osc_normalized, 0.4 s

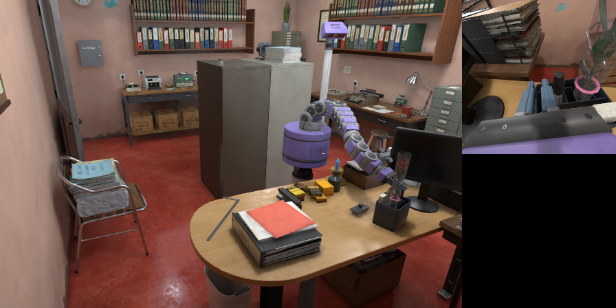R 909 -91 169, 87 27 -41, 30 -95 0, 15. Base. Camera 1825 -1406 887, -85 37 -37, 40 92 0

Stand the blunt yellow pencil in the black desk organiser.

[-0.092, -0.030, 0.076, 0.000, 0.000, 0.000, 0.69, 0.000, 0.000, 0.000]
